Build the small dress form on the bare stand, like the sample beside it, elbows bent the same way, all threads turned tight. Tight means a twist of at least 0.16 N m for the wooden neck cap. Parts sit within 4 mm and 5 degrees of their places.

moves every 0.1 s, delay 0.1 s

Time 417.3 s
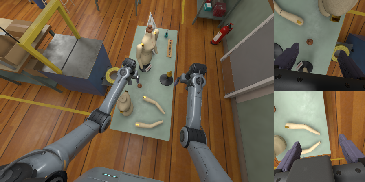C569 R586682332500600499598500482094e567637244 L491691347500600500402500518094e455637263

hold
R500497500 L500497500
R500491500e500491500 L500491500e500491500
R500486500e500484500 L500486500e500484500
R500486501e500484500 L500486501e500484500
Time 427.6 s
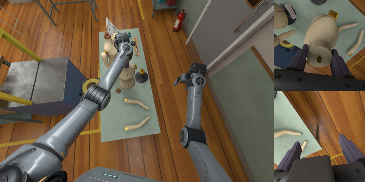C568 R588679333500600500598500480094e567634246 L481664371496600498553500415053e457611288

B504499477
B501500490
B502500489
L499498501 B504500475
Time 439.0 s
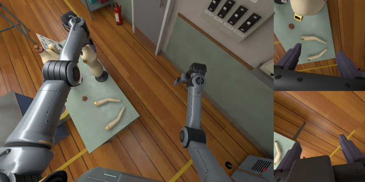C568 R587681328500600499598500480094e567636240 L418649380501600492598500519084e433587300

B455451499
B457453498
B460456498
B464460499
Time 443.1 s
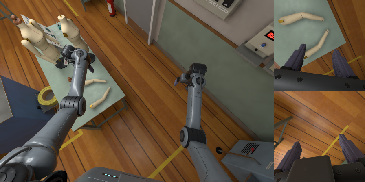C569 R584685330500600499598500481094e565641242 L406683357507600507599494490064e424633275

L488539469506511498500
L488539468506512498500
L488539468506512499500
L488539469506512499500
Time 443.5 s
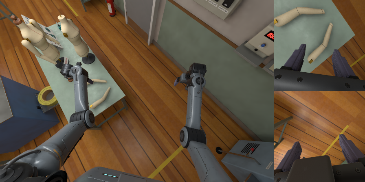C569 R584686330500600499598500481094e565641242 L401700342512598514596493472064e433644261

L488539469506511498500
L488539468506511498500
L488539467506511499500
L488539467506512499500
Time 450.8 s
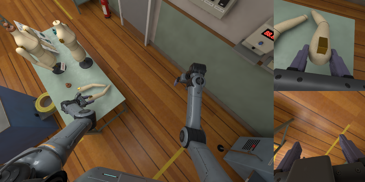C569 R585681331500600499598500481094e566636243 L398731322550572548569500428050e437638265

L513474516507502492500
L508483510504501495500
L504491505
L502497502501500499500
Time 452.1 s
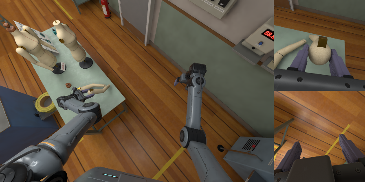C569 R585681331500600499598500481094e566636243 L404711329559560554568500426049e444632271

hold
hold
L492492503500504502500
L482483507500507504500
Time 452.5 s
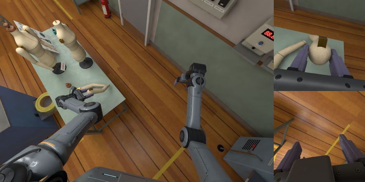C569 R585681331500600499598500481094e566636243 L404709329559560554567500426049e445632272

L471474512501511506500
L466469514501514508500
L462465515501515509500
L462465515501515509500
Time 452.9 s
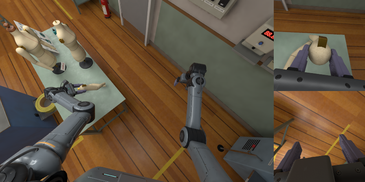C569 R585681331500600499598500481094e566636243 L391697335562566543552507415049e436632272

L461465515501515509500
L461465515501515509500
L461464515501515509500
L461464516501515509500
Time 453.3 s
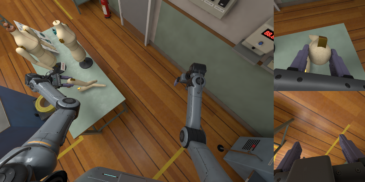C569 R585681331500600499598500481094e566636243 L374682341560574529529513405049e417627275

L462465516502515509500
L463466515502515509500
L469472512501512508500
L477480508501508505500
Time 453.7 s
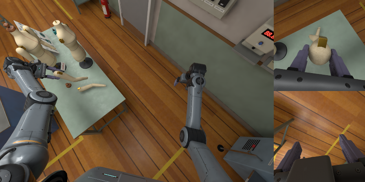C569 R585681331500600500598500481094e566636243 L357667348555582517504517402049e397612279

L489491504500504502500
L497497501
hold
hold
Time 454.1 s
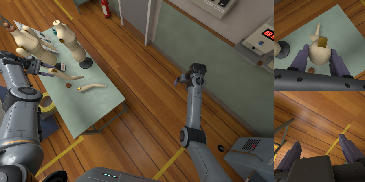C569 R585681331500600499598500481094e566636243 L353663349553584514498517401049e388602279

hold
hold
B502503495
B509513481
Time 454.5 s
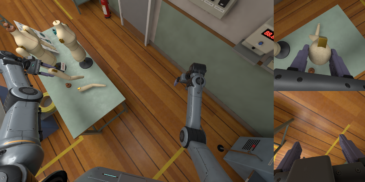C569 R585681331500600499598500481094e566636243 L353663349553584514498517401049e388603279

B519525463
B526533451
B527534449
B522529457
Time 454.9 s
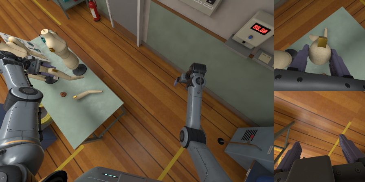C569 R586680330500600500598500478094e565635242 L354662355553584512496517402049e387602280

B513518473
B505508487
B506512483
B512525467
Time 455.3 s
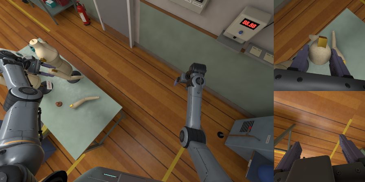C569 R585679331500600499598500481094e565634244 L352661350553584514498517401049e387600280

B518536453
B519538449
B517533456
B511521472
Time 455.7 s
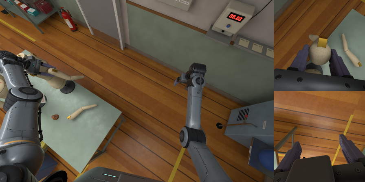C569 R585682330500600500598500478094e564637243 L353664356553584512495517402049e386603282

B504510487
B503512484
B507525468
B511538453
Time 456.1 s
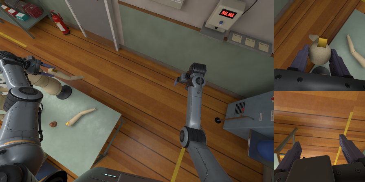C569 R590679334500600499598500480094e570634247 L358662355553584513497517401049e392600284

B512542448
B511537455
B507524470
B503511486
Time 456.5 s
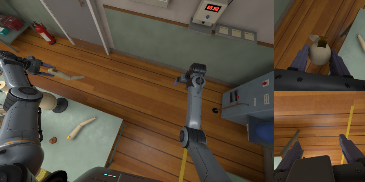C569 R586682329500600500598500480094e567637242 L354664350553584513497517401049e389603278

B501512485
B502525470
L498498502 B503539454
B504544449
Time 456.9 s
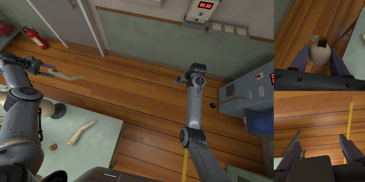C569 R586682330500600499598500480094e567637243 L354664352553584513497517402049e388603279

B504540454
B503524469
hold
hold
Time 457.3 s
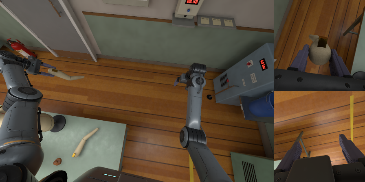C568 R584679330500600500598500481094e565634242 L352660350553584513498517401049e386600279

hold
hold
hold
hold
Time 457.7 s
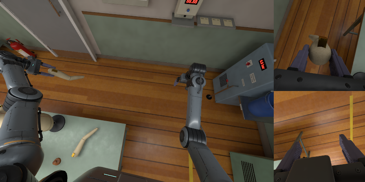C568 R584679330500600499598500481094e565634243 L352661349553584514499517401049e386600279

hold
hold
R500503500e500503500 L500503500e500503500
R500510500e500510500 L500510500e500510500
R500518500e500517500 L500518500e499517500
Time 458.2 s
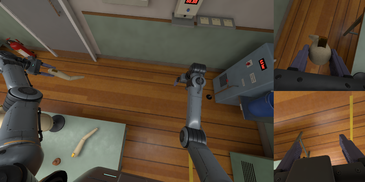C568 R584680331500600500598500481094e565634243 L352662349553584514499517401049e386600279

R500524500e500521500 L500524500e498519499
R500525500e500521499 L500525500e497519499
R500523500e500521499 L499522500e498519499
R500521500e500521500 L499520500e500520500
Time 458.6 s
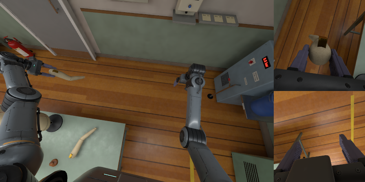C568 R585684332500600499598500481094e565636244 L353666352553584513498517401049e386601281

R500517500e500521500 L500516500e503522501
R500509500e500516501 L501509500e504519501
hold
hold
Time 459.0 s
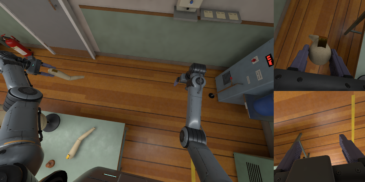C569 R585683335500600499598500481094e565638248 L352665355553584514498517401049e387604284

hold
hold
L498500499
L492496494500503502500
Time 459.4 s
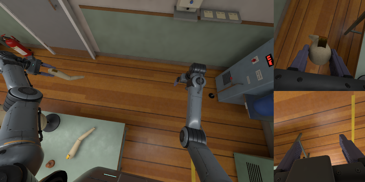C569 R586679331500600499598500481094e567634244 L354661350553584514498517401049e389601280

L484492487500506504500
L473488478501509505500
L465484471501512507500
L461482468501514508500
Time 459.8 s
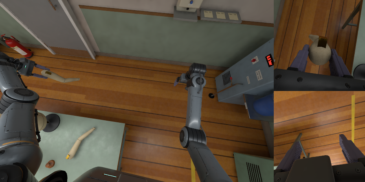C569 R586679332500600499598500481094e567634244 L345657343548587509487517402049e386600278

L462482469501514508500
L461482469500514508500
L461482469500514509500
L461481469501514509500
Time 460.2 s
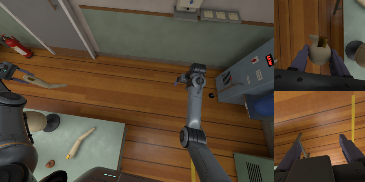C569 R586679331500600499598500481094e567634244 L328649329538593500464515408049e378596273

L461482469501514508500e480484485
L460482469501514508500e476474482
L460481469501514508500e477471481
L463482471501513508500e480472482
